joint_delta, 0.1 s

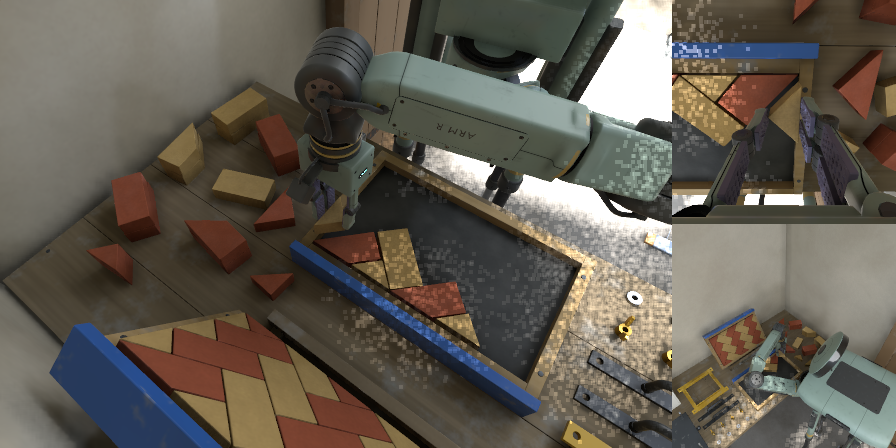R joints -48 114 64 122 56 97 -71, 545 -131 944, 0 -1 -100, -20 -98 1, 34. Torso joints 547. Base. Camera 860 20 1454, -48 -23 -84, -42 91 -1

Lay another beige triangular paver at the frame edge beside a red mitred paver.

R500496506506506495499492 B500500500
